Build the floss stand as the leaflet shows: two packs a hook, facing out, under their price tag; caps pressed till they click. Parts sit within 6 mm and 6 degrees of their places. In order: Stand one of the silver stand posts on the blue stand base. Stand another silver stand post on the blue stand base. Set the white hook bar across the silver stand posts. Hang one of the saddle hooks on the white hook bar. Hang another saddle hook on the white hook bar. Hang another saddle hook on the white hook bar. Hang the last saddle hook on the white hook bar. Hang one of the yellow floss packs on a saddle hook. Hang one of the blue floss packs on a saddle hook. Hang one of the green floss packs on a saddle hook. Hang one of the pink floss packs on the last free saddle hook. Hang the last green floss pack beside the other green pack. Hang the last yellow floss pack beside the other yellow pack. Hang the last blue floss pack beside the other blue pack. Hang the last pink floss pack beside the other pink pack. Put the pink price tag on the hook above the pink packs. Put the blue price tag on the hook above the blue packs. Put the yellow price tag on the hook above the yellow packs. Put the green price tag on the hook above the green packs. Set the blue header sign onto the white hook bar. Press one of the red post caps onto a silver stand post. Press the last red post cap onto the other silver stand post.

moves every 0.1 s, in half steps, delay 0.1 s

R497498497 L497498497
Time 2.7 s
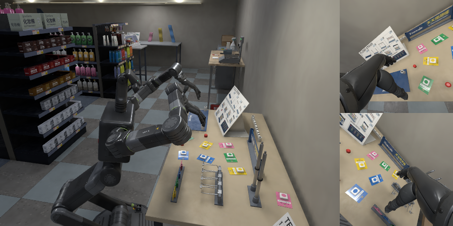C524 R532640530500600500599500510096t515488623i521606624m504606625r487607622l472604602e508609450 L536635617500600500401500490096t515512623i521394624m504394625r487393622l472396602e465628663

R497492497 L497490497
R494476498e502494504 L494474498501500498500e514502493
R494458498501500498500e502486507 L494456498e521498486
R494444498e498472506 L495444496e521486484
R497442497e495464506 L497442497500500500500e517474483
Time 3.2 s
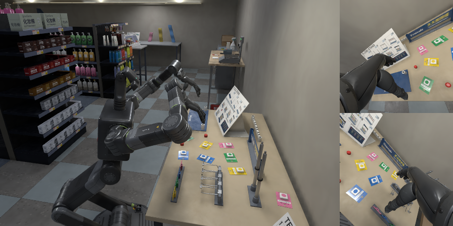C524 R531634530501600500599499510096t515488623i521606624m504606625r487607622l472604602e508607451 L535629617501600500401501490096t515512623i521394624m504394625r487393622l472396602e467628662

R500446497e493462505 L498446496e513472485
R501454498e495464503 L500454497e510472485
R501456498e493464502 L503456497e511472486
R501464498e496470502 L503462500e513480485
R500476497e499476502 L501476498e510490488
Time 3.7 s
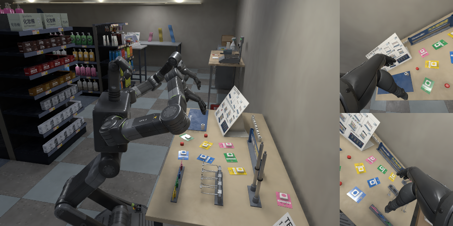C524 R531622530500600500599500510096t515488623i521606624m504606625r487607622l472604602e506598452 L536616617501600500401501490096t515512623i521394624m504394625r487393622l472396602e471620658

R500490497500500500500e502490501 L500490497500500500500e508500491
Le508508494
hold
hold
L497492497500500500500
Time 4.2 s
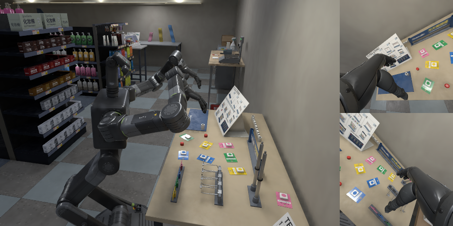C524 R532620530500600500599500510096t515488623i521606624m504606625r487607622l472604602e506596452 L536615617500600500401500490096t515512623i521394624m504394625r487393622l472396602e473621656

hold
hold
Li501500500r500513502l500503502
Li502500500m501500500r500546492l502524507
Lm502500500r502561468l506556494
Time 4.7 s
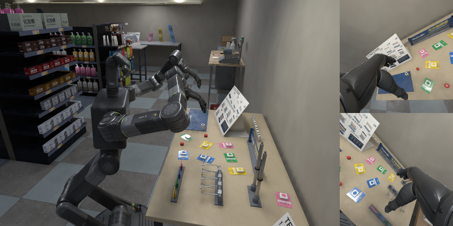C524 R531620530500600500599500510096t515488623i521606624m504606625r487607622l472604602e506595452 L536615617500600500401500490096t515512623i522395624m504394625r487401623l472398603e473620656

Li502500500r503550450l507561465
Lr502522454l505538452
Lr501505475
Lr500500491l500499486
Lr500500497l500500496
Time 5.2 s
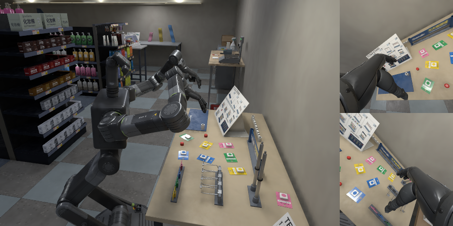C524 R531620530500600500599500510096t515488623i521606624m504606625r487607622l472604602e506595452 L536614617500600500401500490096t515512623i524395624m506394625r490460568l479461562e473620656

Ll500500498
Ri501500500r500487501l500497502
Ri502500500m501500500r500460494l502476507
Rm502500500r502439468l506444494
Ri502500500m502500500r503448451l507439465
Rr502475452l504461454
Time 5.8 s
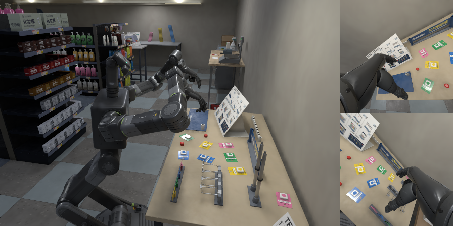C524 R531620530500600500599500510096t515488623i523605624m505606625r488553604l476562606e506595452 L536614617500600500401500490096t515512623i524395624m506394625r490460566l478461560e473620656

Rr501495473l502490464
Rl500500488
Rt500501500i500497501m500499500l501501494
R505502491506502508500t500506501i500490501m500493500
R514506480519506518500t500511501i500486501m500488500
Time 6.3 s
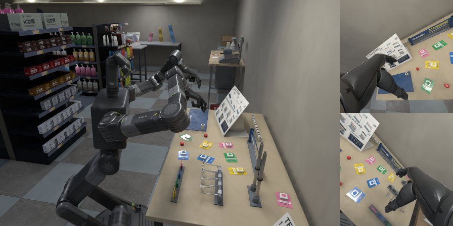C524 R531620530500600500599500510096t515488623i524604625m506606625r490540566l479539561e506595452 L536614617500600500401500490096t515512623i524395624m506394625r490460566l478461560e473620656

R527512467530508530500t500515501i500488500m500488500
R534518455540510540500t500513501i500490500m500488500
R538522451546512545500t500512500i500489500m500488500
R538524451549514548500t500513500i500489500m500488500
R536524452547516546500t500511500i500489500m500488500
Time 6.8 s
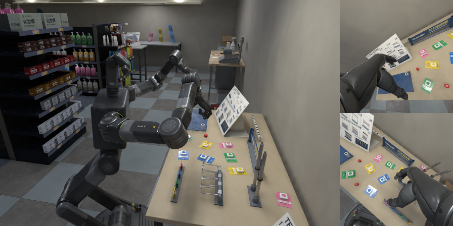C524 R538624522471590531596529506062t515508625i524584626m506586625r490540566l479539559e504607440 L536614617500600500401500490096t515512623i524395624m506394625r490460566l478461560e473620656

R535526454546518545500t500511500i500490500m500488500 L497498500
R534526455543518545500t500509500i500494500m500495500
R533526457543520548500t500502500i500496500m500495500
R531526458542524547500t500503500m500497500
R530526460539526547500t500504499i500496499m500496499r500500499
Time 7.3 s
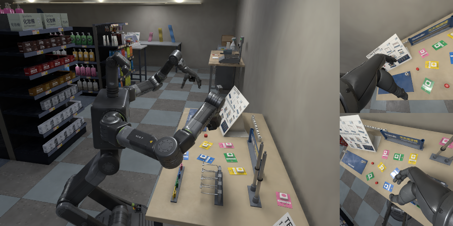C524 R547630513448552568577563510038t515520625i524572626m506574625r490540566l479539559e500622430 L536614617500600500401500490096t515512623i524395624m506394625r490460566l478461560e473620656

R527524460539526547500t500501500i500499500m500499500r500500499
R525524463538528549500t500501500m500499500r500501500
R523524465538528549500t500499500r500500501
R522526467536528550500i500501500
R522524467535528549500
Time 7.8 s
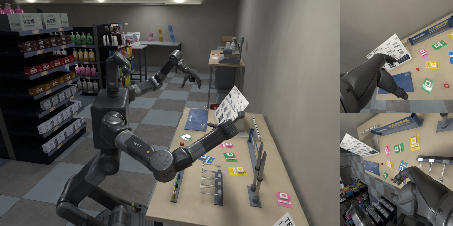C524 R554635504455503589548585521034t515522624i524571626m506571625r490540566l479539559e495634425 L536614617500600500401500490096t515512623i524395624m506394625r490460566l478461560e473620656

R521524468535528549500e473532483
R519524467536528548500
R519524467538530549500
R518524468536530548500
R518522471535530549500
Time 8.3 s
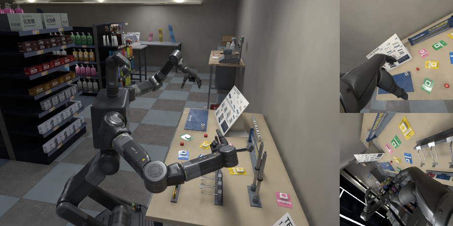C524 R562640496488461591516590541034t515522624i524571626m506571625r490540566l479539559e488643421 L536614617500600500401500490096t515512623i524395624m506394625r490460566l478461560e473620656

R517520473533532548500
R517518473532532549500
R514516473532532549500
R516516474532534549500
R515516476532534549500
